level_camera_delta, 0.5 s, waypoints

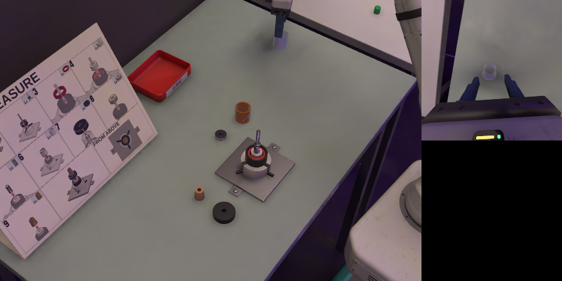R 183 1034 1277, 0 100 0, -21 0 -98, 55. Base. Camera 1108, 0 76 65, 100 0 0

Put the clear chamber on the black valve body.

R505543504500500500500 B500500500
